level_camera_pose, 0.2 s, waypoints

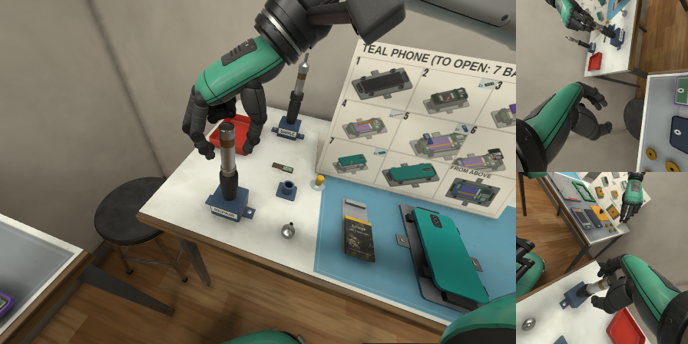R -28 178 213, 0 100 -1, -99 0 -17, 40, tips 15 20 124, 23 74 125, 7 75 125, -10 42 59, -21 40 53. L -387 177 142, -20 91 37, -87 1 -49, 32, tips 15 -23 124, 24 -70 125, 6 -71 125, -10 -40 66, -21 -39 59. Base. Head -16 30. Camera 1143, 6 73 68, 100 -8 0
R493545303500600499401500483040t500500500i500500500m500500500r500500500l500500500 L403544286480591537413501451032t500500500i500500500m500500500r500500500l500500500 B500500500 E500500

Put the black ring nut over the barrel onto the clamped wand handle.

R493541303500600499401500483048t500495500i500504500m500503500r500499504l500500504 L403544286480591537413501451033i500499500r500499499
